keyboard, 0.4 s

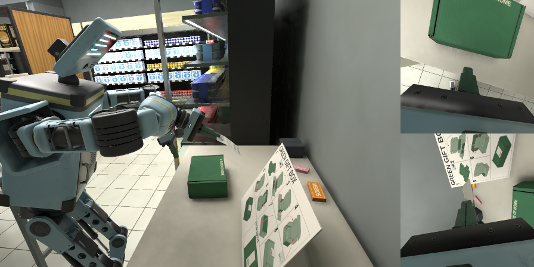R 38 299 757, 86 50 -4, -50 87 3, 0. L -152 461 950, 32 94 -10, -3 -10 -99, 0. Base. Camera 604, -3 35 94, 100 7 0

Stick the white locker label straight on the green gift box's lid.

R> a34 f53 w73 x1 L> d81 f1 w27 k9 e3 j9
